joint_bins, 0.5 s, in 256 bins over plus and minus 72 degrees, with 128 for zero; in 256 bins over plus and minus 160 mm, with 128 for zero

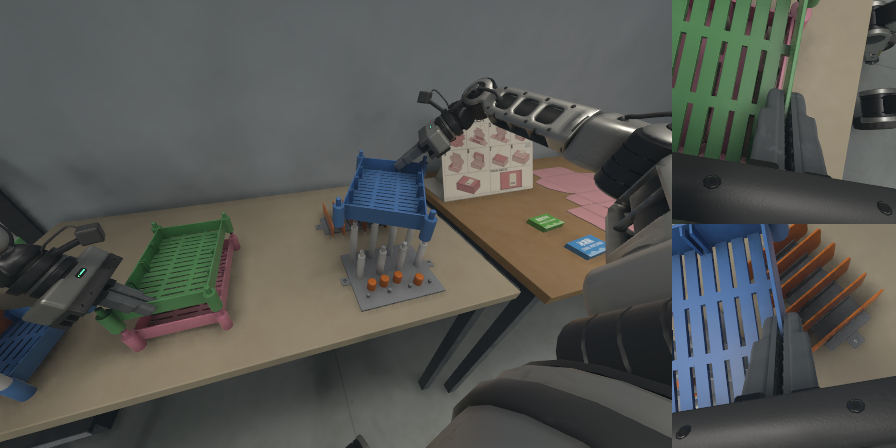R joints 109 76 -104 67 -53 72 -58, 518 -472 236, 48 47 -74, 71 -71 0, 3. L joints 84 43 -90 82 119 -72 107, 483 131 108, -15 -55 -82, -97 26 1, 3. Torso joints 340. Base. Head -30 37. Camera 115 -44 467, 69 -40 -61, -50 -86 0

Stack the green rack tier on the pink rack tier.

128 128 128 128 128 128 128 0 126 128 128 127 127 130 125 0 128 128 128 128 128 128
